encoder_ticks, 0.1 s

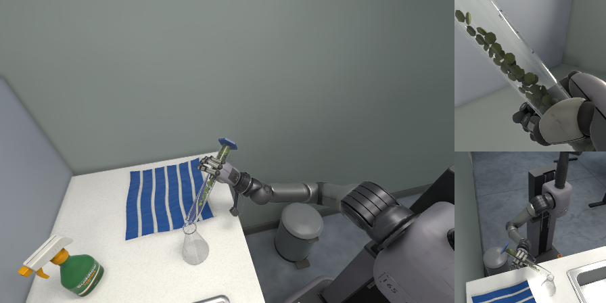R joints -30 33 -136 133 -59 30 -114, 381 -485 216, 59 -81 0, 29 21 93, 0, tips 11 44 100, 18 40 104, 2 41 103, -10 39 102. Torso joints 750. Camera 519 -53 687, -34 -65 -68, -88 47 -1
1710,2422,502,3558,1375,2391,751,0,11,44,100,18,40,104,2,41,103,-10,39,102,750

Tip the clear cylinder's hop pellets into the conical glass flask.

1704,2431,506,3560,1389,2397,740,0,18,66,85,15,22,95,4,35,99,-10,38,102,750
